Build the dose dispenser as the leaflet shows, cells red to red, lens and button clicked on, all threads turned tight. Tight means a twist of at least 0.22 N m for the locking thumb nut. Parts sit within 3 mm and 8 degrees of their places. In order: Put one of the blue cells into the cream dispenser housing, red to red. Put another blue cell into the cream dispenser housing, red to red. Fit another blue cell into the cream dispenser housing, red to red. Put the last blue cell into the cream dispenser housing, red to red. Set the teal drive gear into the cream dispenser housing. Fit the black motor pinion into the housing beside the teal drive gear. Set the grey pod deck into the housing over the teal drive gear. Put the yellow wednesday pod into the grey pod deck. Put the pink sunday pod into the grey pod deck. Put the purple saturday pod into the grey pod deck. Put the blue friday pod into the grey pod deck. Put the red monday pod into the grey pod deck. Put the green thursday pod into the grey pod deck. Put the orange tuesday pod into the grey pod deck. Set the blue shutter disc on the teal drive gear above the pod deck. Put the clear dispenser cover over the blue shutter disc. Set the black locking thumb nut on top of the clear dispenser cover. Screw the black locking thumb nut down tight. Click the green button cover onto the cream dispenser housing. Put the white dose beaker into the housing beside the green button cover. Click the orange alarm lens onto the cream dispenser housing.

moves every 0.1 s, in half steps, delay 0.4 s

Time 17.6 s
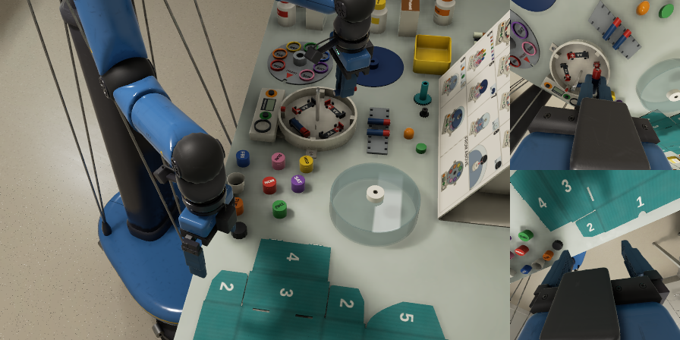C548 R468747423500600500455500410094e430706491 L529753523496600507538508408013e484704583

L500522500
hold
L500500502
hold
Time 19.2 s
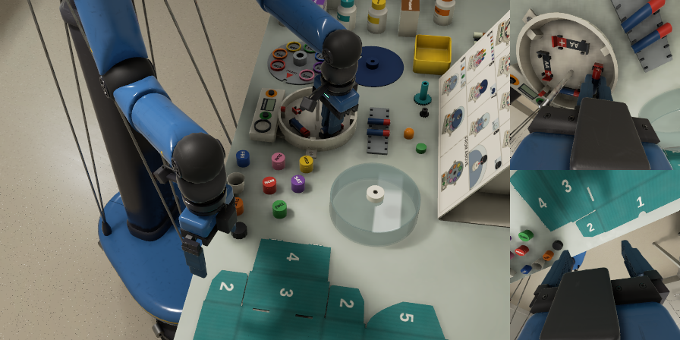C548 R468747423500600500455500410094e430706491 L526773521494599509555511417013e485704581

L500506502
L500502502
L498502500
hold
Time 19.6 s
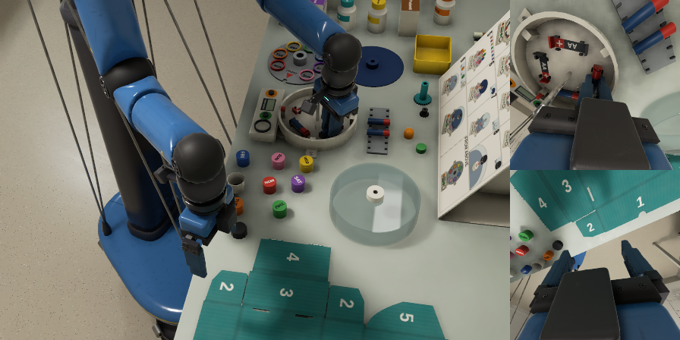C548 R468747423500600500455500410094e430706491 L526776521494599509555511417013e485703581

hold
hold
hold
L500500500500500500512
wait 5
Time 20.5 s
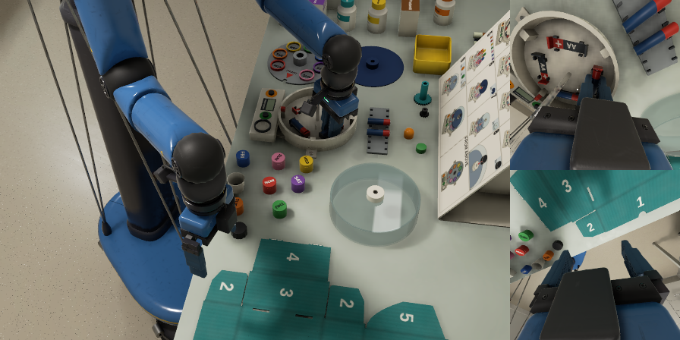C548 R468747423500600500455500410094e430706491 L526776521494599509555511417013e485703581

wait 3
L500472502
L500444502498502500500
L500426500496516499500
L504418499496530499500
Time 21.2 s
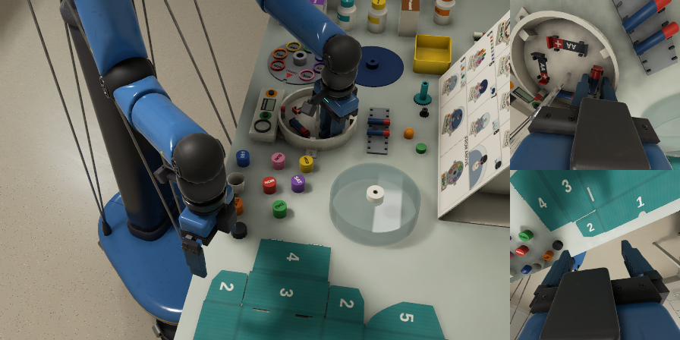C548 R468747423500600500455500410094e430706491 L526776521494599509555511417025e485703581

L520418497496536501500
L539430499496536501500
L563454498496536499500
L581480495496536499500
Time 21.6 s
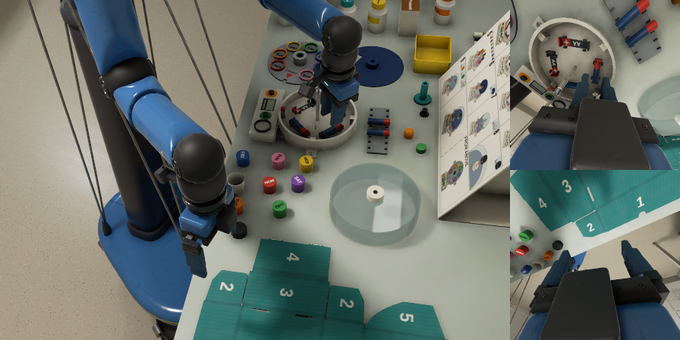C548 R468747423500600500455500410094e430706491 L526761521496600507545508411025e484704583

L583508497496534499500
L576530499496534499500
L551552498495534497500
L526566498495532497500
